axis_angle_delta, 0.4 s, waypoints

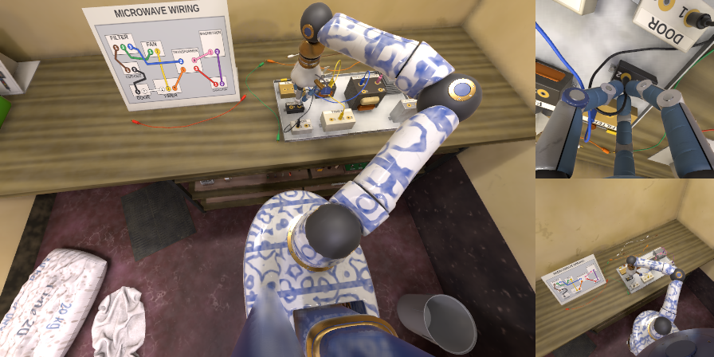R 529 -38 915, 8 -2 -100, 5 100 -2, 5, tips 0 -11 147, 8 5 147, -11 5 146. Base. Head -7 66. Camera -1 144 1455, 41 -5 -91, -12 -99 0

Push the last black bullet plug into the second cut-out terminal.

position: 0.0 0.0 0.1; gripper: 0.1; thumb: 0.0 0.5 0.0; index: -0.2 -0.1 -0.1; middle: 0.0 0.1 0.0
base: 0.0 0.0 0.0
